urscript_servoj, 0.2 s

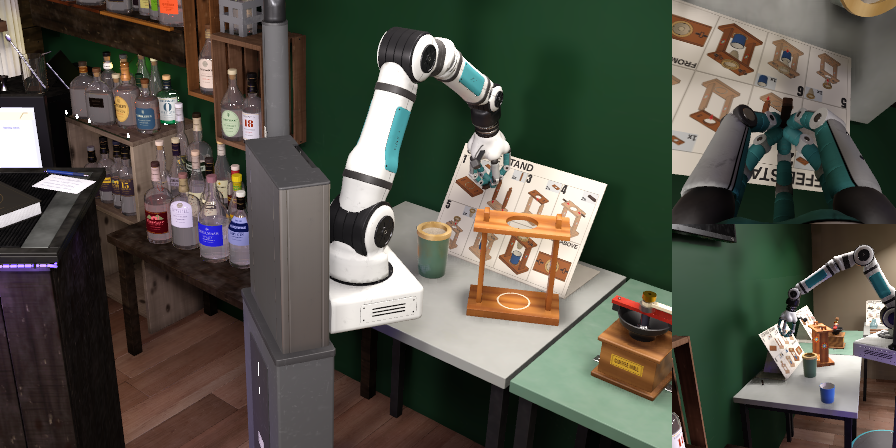R joints -35 20 102 0 41 -46, 550 343 231, 24 17 -96, 14 97 20, 9, tips 0 -19 145, 17 -3 145, 4 4 143, -7 10 145, -8 -3 144. Torso joints 644. Base. Camera -513 -1512 1110, 29 85 -43, 95 -32 1
servoj([-0.6084, 0.3467, 1.7719, 0.0010, 0.7241, -0.7985])
rq_move(241)
set_thumb([0.000, -0.019, 0.145])
set_index([0.017, -0.003, 0.145])
set_middle([0.004, 0.004, 0.143])
set_ring([-0.007, 0.010, 0.145])
set_little([-0.008, -0.003, 0.144])
set_torso([0.644])
set_base([0.000, 0.000, 0.0000])

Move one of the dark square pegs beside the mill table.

servoj([-0.5134, 0.3128, 1.7618, -0.0097, 0.7483, -0.6729])
rq_move(255)
set_thumb([0.000, -0.016, 0.144])
set_index([0.012, -0.004, 0.143])
set_middle([0.002, 0.003, 0.142])
set_ring([-0.005, 0.008, 0.142])
set_little([-0.005, -0.002, 0.143])
